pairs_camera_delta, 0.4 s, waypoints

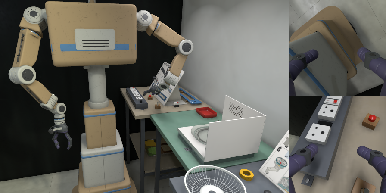R 32 -18 1521, -43 30 85, 87 -9 48, 57, tips 0 -37 146, 0 37 146. L -486 299 1220, 6 98 18, -95 0 30, 58, tips 0 38 146, 0 -37 147. Base. Camera 1454, 1 -94 -34

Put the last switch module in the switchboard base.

R: position x=+138 y=+20 z=-51 rotation rx=-6.4 ry=-0.6 rz=-0.1 grip=+1 thumb thumb_x=+0 thumb_y=+0 thumb_z=+0 index index_x=+0 index_y=+0 index_z=+0 | L: position x=+0 y=+0 z=+0 rotation rx=-0.1 ry=+0.0 rz=+0.0 grip=+1 thumb thumb_x=+0 thumb_y=+1 thumb_z=+0 index index_x=+0 index_y=-1 index_z=+0 | base forward=+0 left=+0 turn_left=+0.0
